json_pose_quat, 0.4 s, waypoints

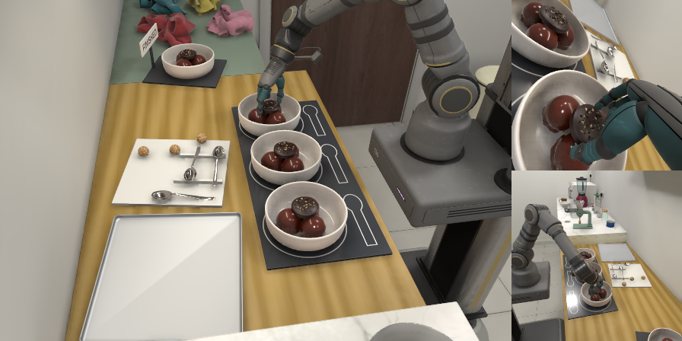R 425 -187 66, 1 0 -100, 81 59 0, 40, tips 12 3 104, 13 74 106, 5 36 61. Base. Camera 623 815 697, -12 -76 -64, -99 16 0
{"arm": {"position": [0.425, -0.187, 0.066], "rotation": [0.005, 0.455, 0.891, 0.000], "gripper": 0.040, "thumb": [0.012, 0.003, 0.104], "index": [0.013, 0.074, 0.106], "middle": [0.005, 0.036, 0.061]}, "base": [0.000, 0.000, 0.000]}

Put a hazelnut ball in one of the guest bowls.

{"arm": {"position": [0.435, -0.184, 0.083], "gripper": 0.039, "middle": [0.005, 0.036, 0.062]}}
